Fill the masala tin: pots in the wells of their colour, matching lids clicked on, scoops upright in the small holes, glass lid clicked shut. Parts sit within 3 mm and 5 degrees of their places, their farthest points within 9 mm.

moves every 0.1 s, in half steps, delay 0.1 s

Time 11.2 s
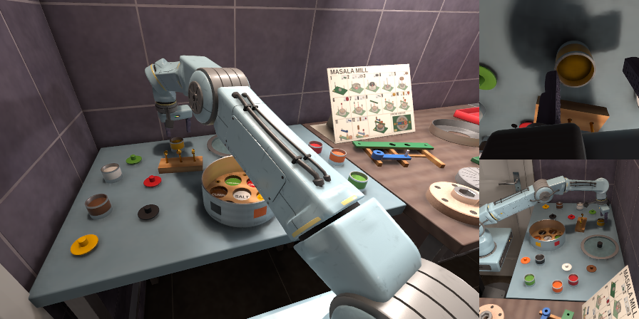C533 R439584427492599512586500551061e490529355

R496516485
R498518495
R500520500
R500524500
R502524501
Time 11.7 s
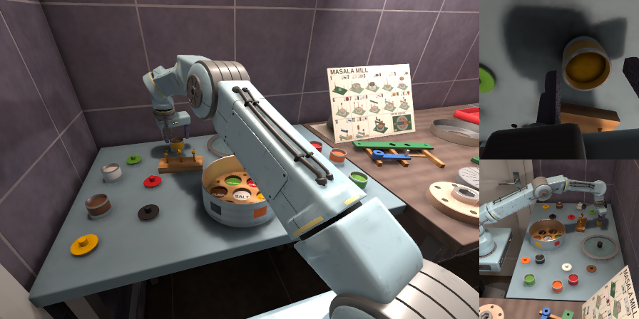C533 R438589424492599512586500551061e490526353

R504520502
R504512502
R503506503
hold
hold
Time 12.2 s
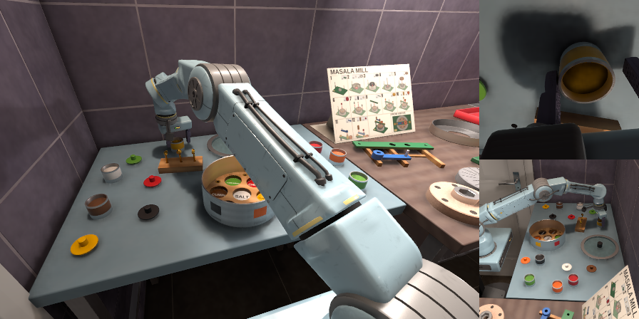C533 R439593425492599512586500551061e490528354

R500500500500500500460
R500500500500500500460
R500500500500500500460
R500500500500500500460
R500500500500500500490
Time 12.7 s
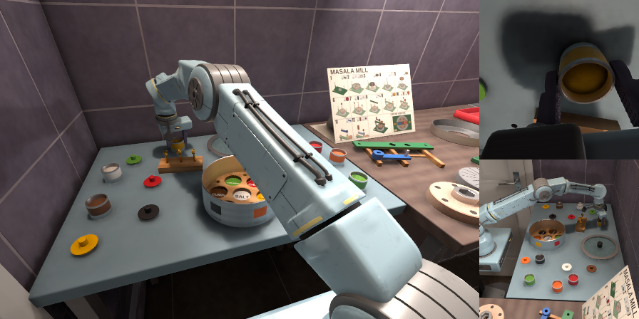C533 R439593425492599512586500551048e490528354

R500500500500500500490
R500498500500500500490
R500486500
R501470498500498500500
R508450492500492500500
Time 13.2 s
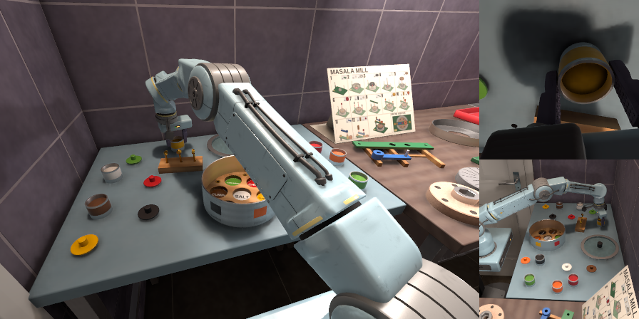C533 R439591425492599512586500551047e490527354

R518436484500484500500
R536434467500480500500
R551442452500480500500
R565454441500480500500e568398464
R572466433500478500500
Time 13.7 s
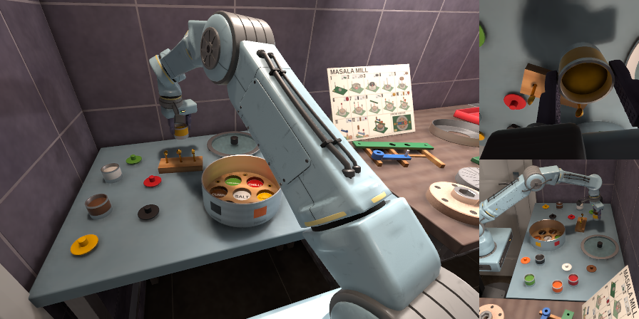C533 R448575416490599511577500564047e499510348

R578476429500478500500
R579484427498478499500
R582490426498478499500
R584492425500478500500
R584492425500478500500
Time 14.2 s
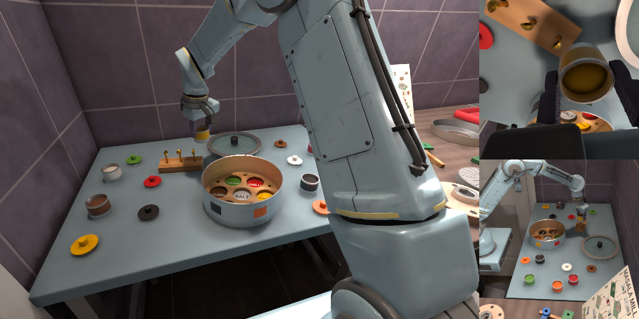C533 R470570397488599509562500579047e518486335

R583494427498478499500
R583496429498480499500
R584496425500478500500
R584500425500478500500
R583506427500478500500
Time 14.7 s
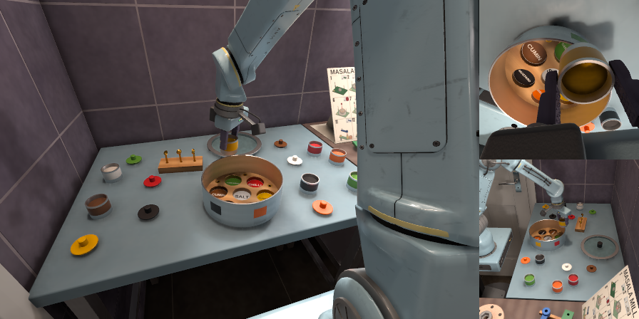C533 R493569376487599506544500590047e534473319

R583518429500478500500
R578528433498478499500
R562542446498478499500
R547554461500478500500
R527552477500484500500
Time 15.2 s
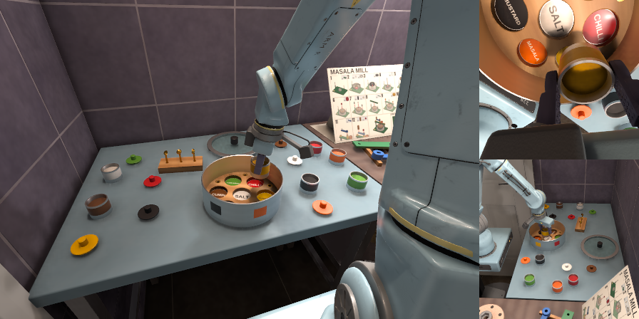C533 R513577359486599503524501597047e543468306

R513540490500490500500
R503522497
R500508500501498498500
hold
R500500500500500500500
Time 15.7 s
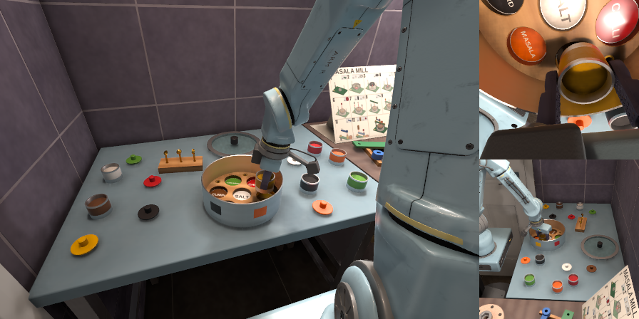C533 R515585357486599502517500599047e544470312

hold
hold
R502500494
R509504489
R509512489
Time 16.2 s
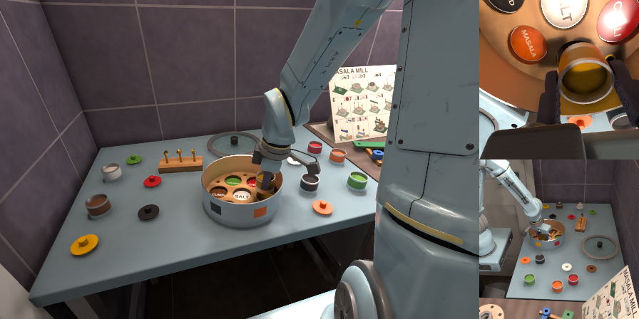C533 R515585356486599502517501599047e545470311

R504520495
R500522500
R499516502
R500512500
R500514500
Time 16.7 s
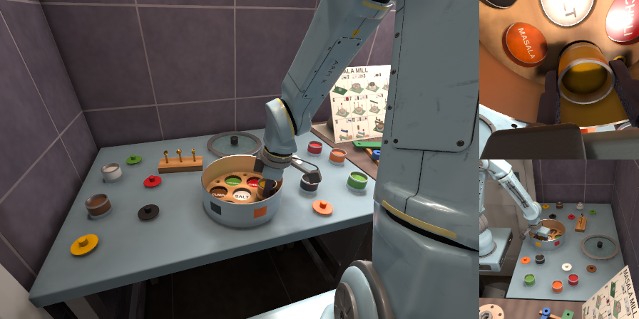C533 R517590355486599502517501599047e545471315

R500514500
R500512500
R500508500
hold
hold
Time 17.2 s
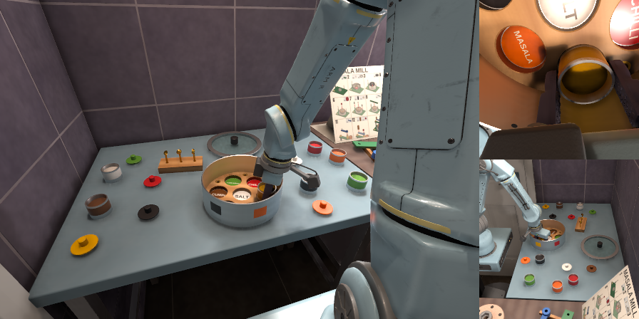C533 R517593355486599502517500599047e545472318

R500502500500500500510
R500502500500500500507
hold
R500500500
hold
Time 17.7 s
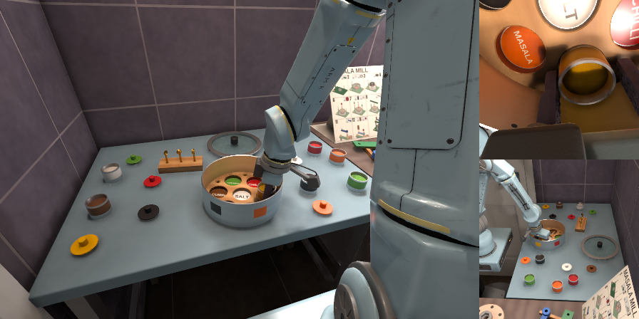C533 R517593355486599502517500599054e544472318

R500498496
R500492496
R499482497
R498468499
R491452501
R476444505499500497500
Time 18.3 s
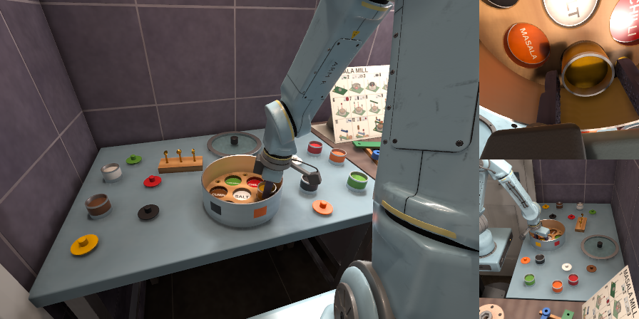C533 R516589354486599502517500599054e545470314

R449448513
R423460517499500497500
R407476519500500496500
R398486520500498496506
R397494521
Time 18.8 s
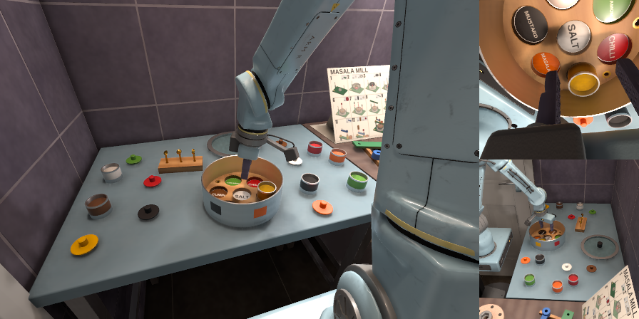C533 R500577358489599502517500598054e538469309

R397496523499500497500
R399498522
R396498521502500496500
R397498521502500496500
R396498521499500497500
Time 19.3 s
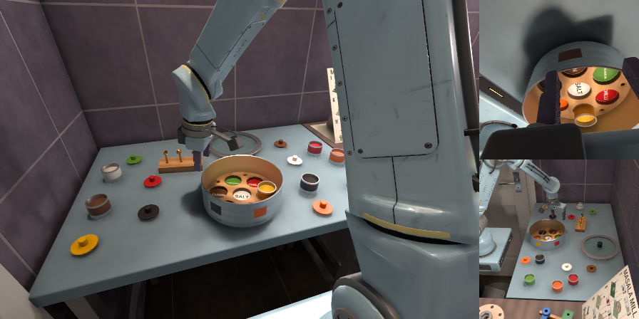C533 R472575364492600502517500599060e524475320

R397498521499500497500
R397498521
R396498521501498498500
R397498521500500496500
R397498521
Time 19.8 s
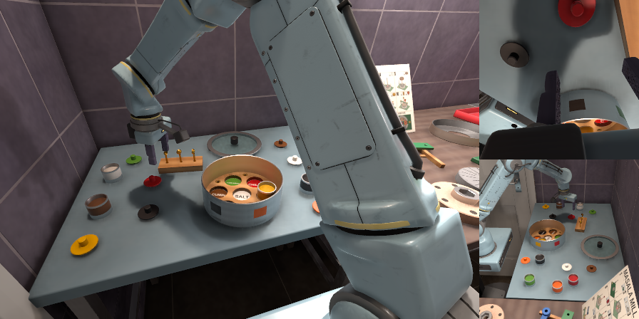C533 R446574369494600501517500599060e506486329

R397502521501500498500
R397508521501498498500
R402518521500498496500
R418530519
R442538512501500498500
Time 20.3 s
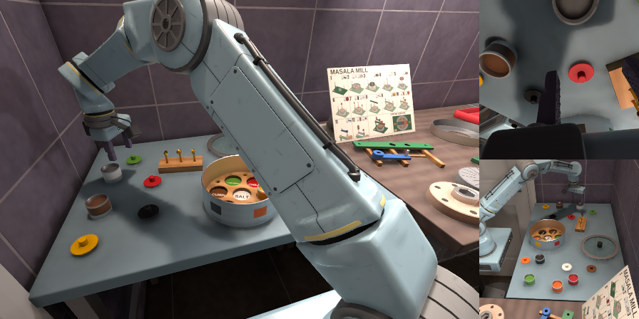C533 R416576375499600501516500599060e484506334

R469538506
R486530503
R498514504
R501502503500500500500
hold
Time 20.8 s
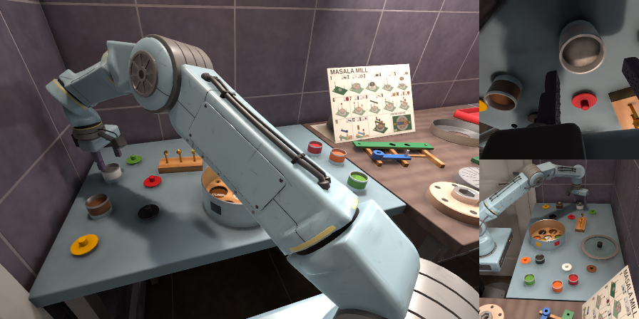C533 R407584377500600501516499599060e475517335

hold
R494504499
R488508497
R490514498
R496518498
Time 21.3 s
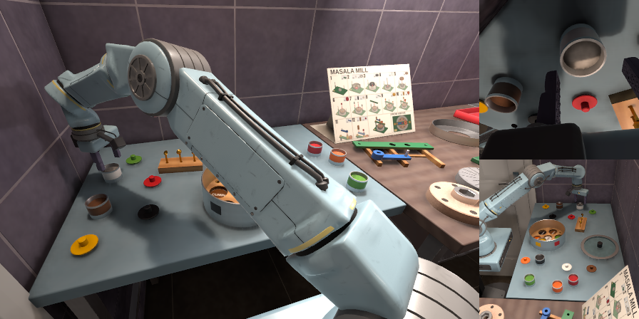C533 R406585377500600501516499599060e474519335

R500522500
R500524500
R501524503
R501520503
R501512503
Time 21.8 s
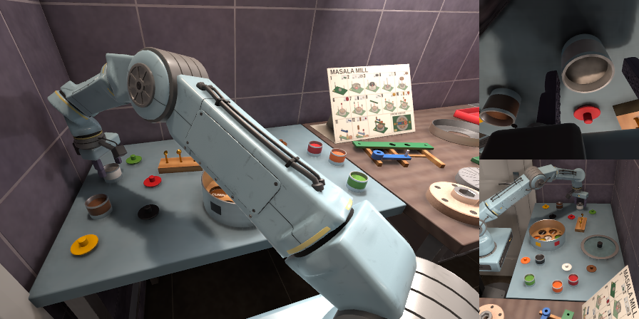C533 R405591377500600501516499599060e473521336

R500506504
hold
hold
R500500500500500500460
R500500500500500500460
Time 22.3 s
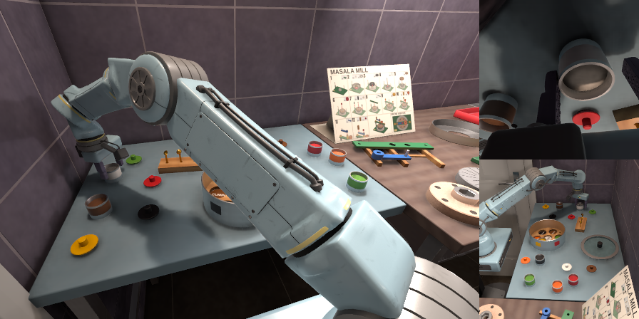C533 R406592378500600501516499599060e473522337

R500500500500500500460
R500500500500500500460
R500500500500500500490
R500500500500500500490
R500498500500500500490
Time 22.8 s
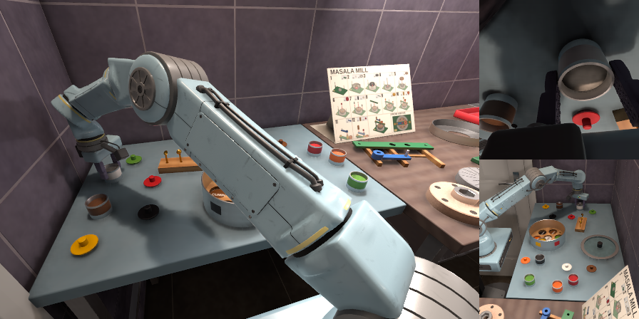C533 R406592378500600501516499599047e473522337

R500486500
R504470500500502500500
R519452495
R536440492
R562438487
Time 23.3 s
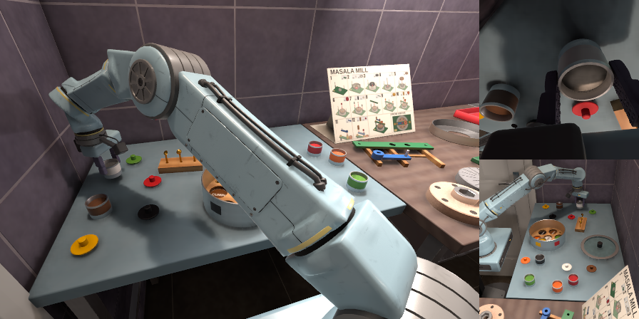C533 R407587377500600501517499599047e475518336

R584444482e576408491
R598456479500502500500
R601470478
R601480478
R605484478
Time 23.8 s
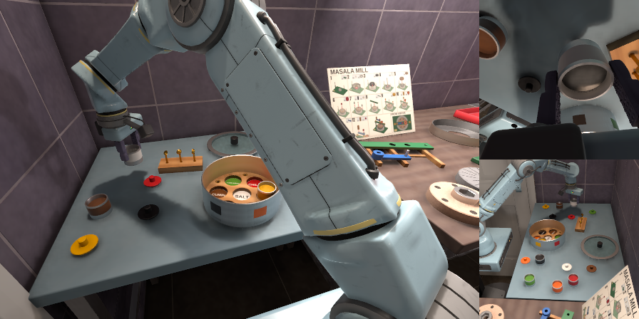C533 R430574372500600501518499598047e495495332

R605488478500502500500
R603490477
R605490478
R603490479
R603492479
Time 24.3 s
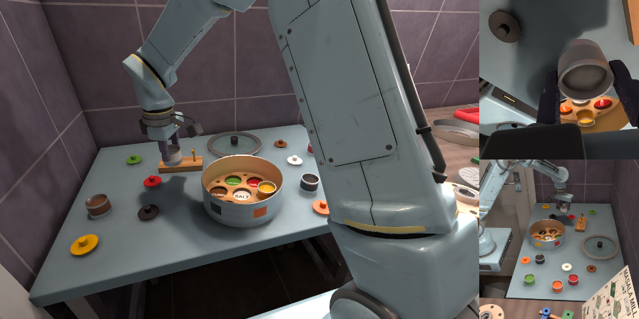C533 R459571366499600501519499598047e515479323

R605494478499502497500
R605502478
R601512478500502500500
R596526480
R581538483
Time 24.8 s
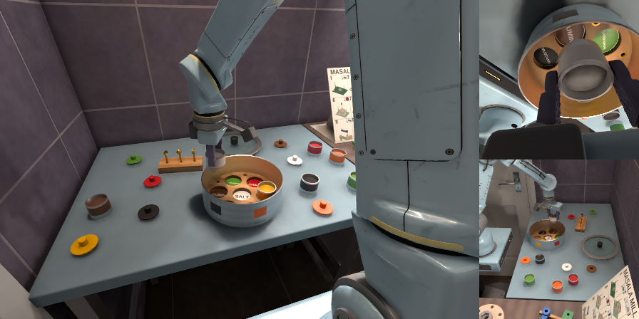C533 R487571360500600501520499598047e529470311

R558554488
R532560492500502500500
R514552497
R504536500
R500518500
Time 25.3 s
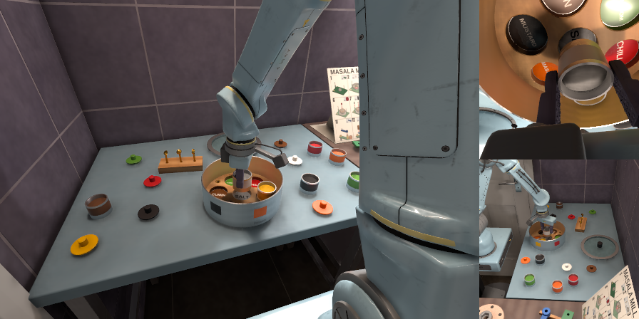C533 R501584357500600501521499598047e532471315

hold
R500500500
hold
hold
R498504499
R498508499
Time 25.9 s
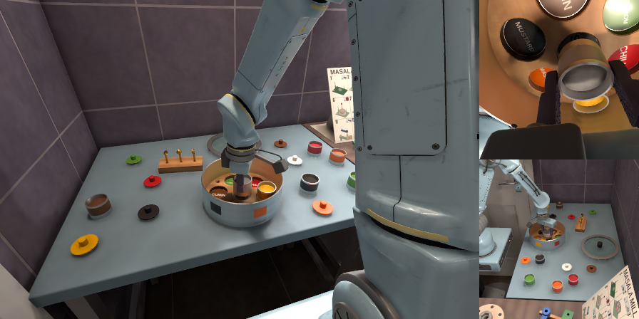C533 R501587357500600501521499598047e531472316

R500510500
R500512500
R500514500
R500514500
R500512500
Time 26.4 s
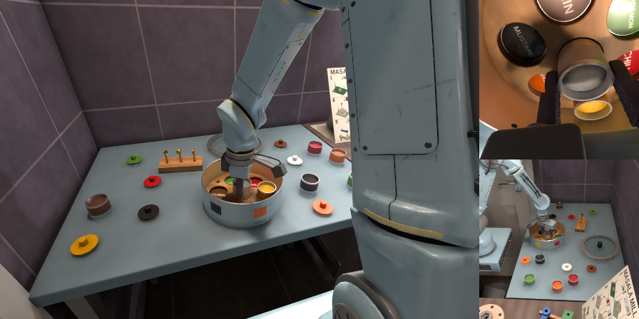C533 R501590357500600501521499598047e530473319

R500512500
hold
R500502500
hold
hold
R500502500500500500510
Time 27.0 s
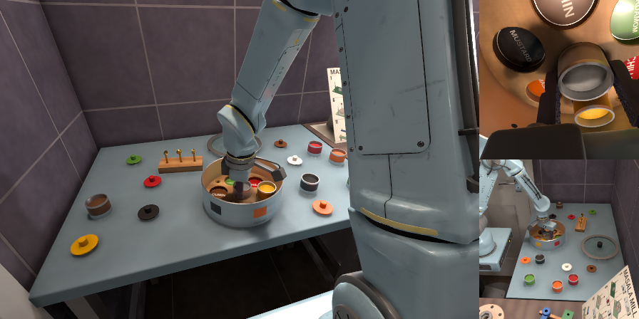C533 R501592357500600501521499598047e530474321

R500502500500500500507
hold
hold
R499498497
R500496496
R500490496
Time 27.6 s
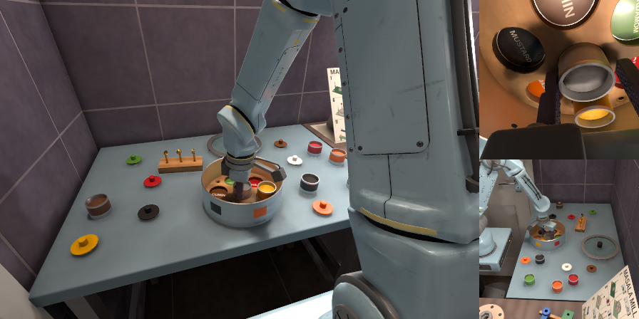C533 R501592357500600501521499598054e529474320

R499478497
R502460501500502500500
R509442504500508500500
R530436506500514500500
R557444509500516500500
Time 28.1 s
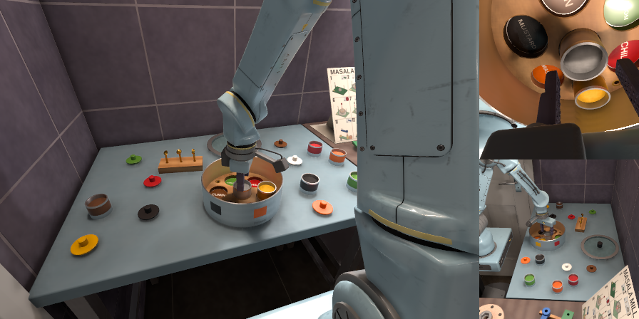C533 R502584356500600501524499597054e532471313

R580460512500516500506
R595476517500516500500
R603490518501516498500
R604498516499518497500
R604504516498518499500
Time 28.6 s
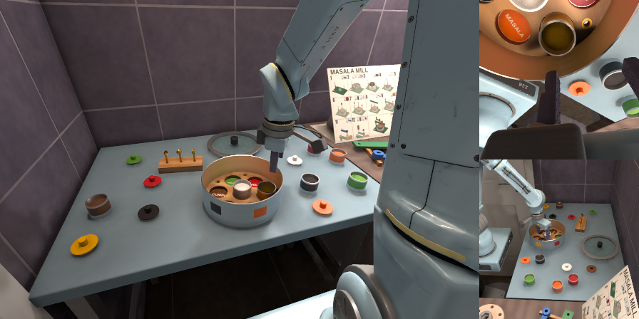C533 R524574360500600501538499592060e541467303

R606508517500516500500
R606512517500516500500
R604512516500516500500
R606512517501516498500
R606512517501518498500
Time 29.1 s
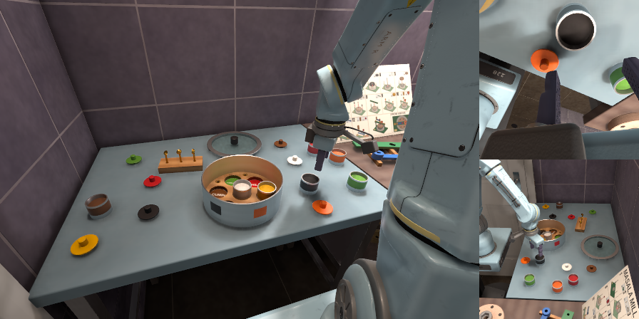C533 R553576364500600500553500585060e549468306

R595516517501516498500
R585522515500516500500
R563528511500514500500
R532530507501512498500
R511522505501508498500
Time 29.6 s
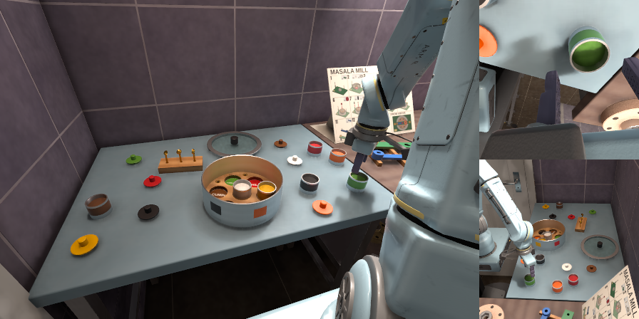C533 R576580368501600500564499577060e559472314

R502510501
hold
R498500499
hold
R500506500
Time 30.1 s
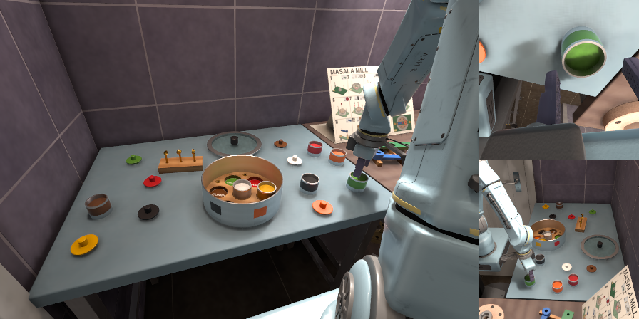C533 R579584368501600501568499574060e560473316

R501516498
R501524498
R501530498
R500528500
R502524501
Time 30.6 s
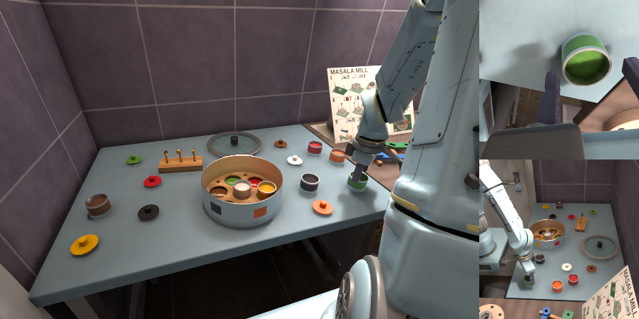C533 R579589368501600501567499574060e562475320

R501518503
R503510503
hold
R502500501
R500500500500502500460
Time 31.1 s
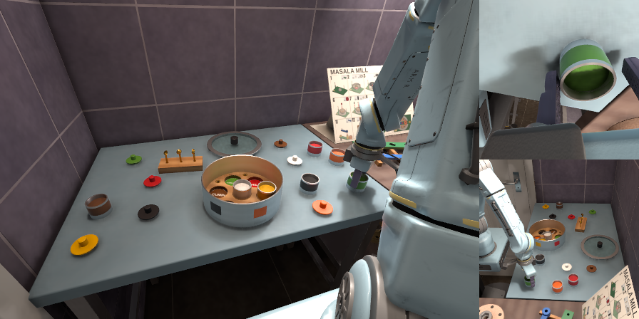C533 R579593369501600501567499574060e563477323

R500500500500502500460
R500500500500500500460
R500500500500500500460
R500500500500500500490
R500500500500500500490
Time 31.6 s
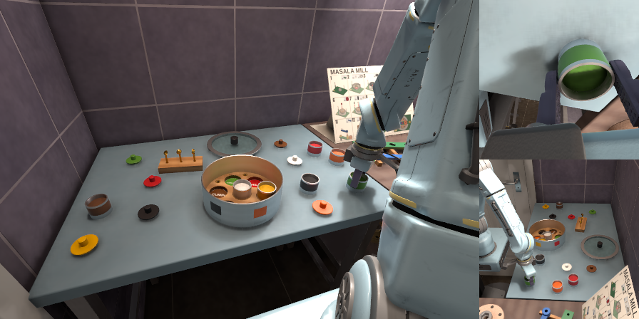C533 R579593369501600501568499573048e563477323

R500498500500500500490
R497486501
R495470502500502500500
R480450502
R462438501500504500500
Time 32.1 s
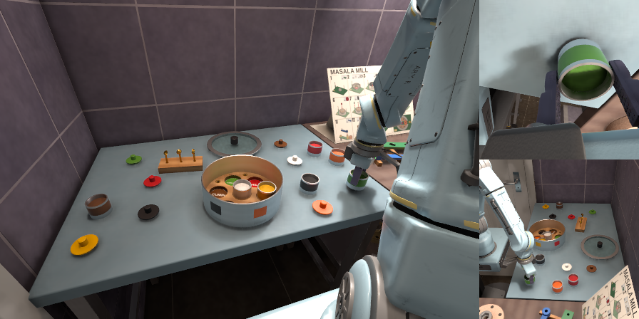C533 R579590369501600501569499573047e562476321

R436438503500504500500
R413446504500504500500
R400460505500504500500
R395470505500504500500
R393478506499504502500
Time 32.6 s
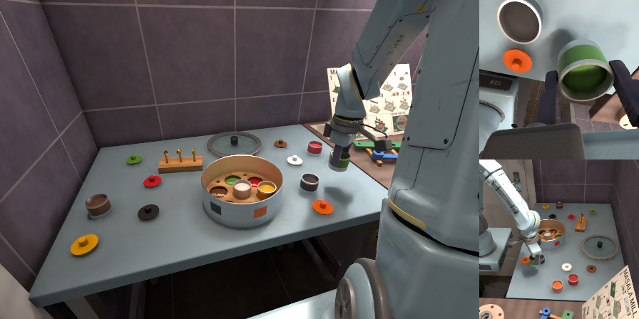C533 R560575370502600501571498570047e550469310

R391484506499504502500
R393486506500506500500
R391488506
R392492504498504499500
R391494506500504500500
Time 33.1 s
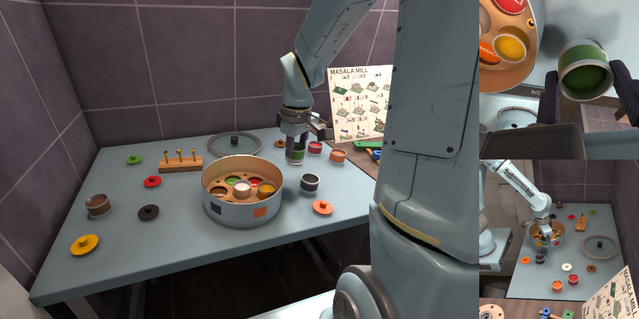C533 R530571372501600501574498567047e540468309

R393502506500504500500
R393510506500504500500
R400524505499504502500
R412538504499504502500
R438554502500506500500
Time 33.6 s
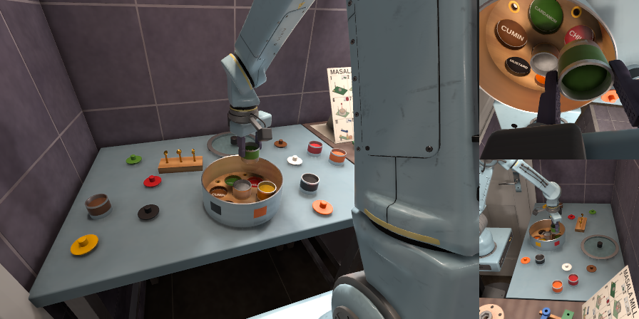C533 R501572373501600501577499564047e529472316

R466560503
R487552501
R498538499
R501518498
hold
